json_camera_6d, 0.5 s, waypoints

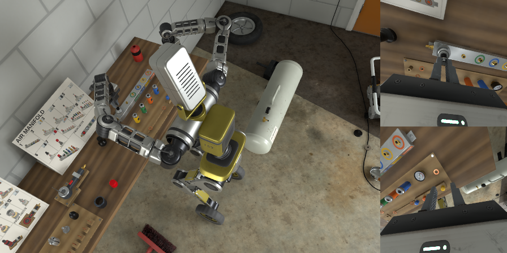R -97 -380 1714, 11 50 86, 73 -63 27, 33. L -404 -119 1652, 11 50 86, 46 -80 40, 11. Base. Camera 2234, -12 -50 -86
{"right": {"position": [-0.097, -0.380, 1.714], "rotation": [-0.679, -0.594, 0.432, 0.725, -0.634, 0.268], "gripper": 0.033}, "left": {"position": [-0.404, -0.119, 1.652], "rotation": [-0.883, -0.347, 0.316, 0.456, -0.796, 0.398], "gripper": 0.011}, "base": [0.000, 0.000, 0.000]}

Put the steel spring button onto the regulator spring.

{"right": {"position": [-0.097, -0.380, 1.714], "rotation": [-0.684, -0.590, 0.428, 0.720, -0.639, 0.271], "gripper": 0.033}, "left": {"position": [-0.403, -0.116, 1.657], "rotation": [-0.883, -0.346, 0.318, 0.456, -0.797, 0.396], "gripper": 0.026}, "base": [0.000, 0.000, 0.000]}
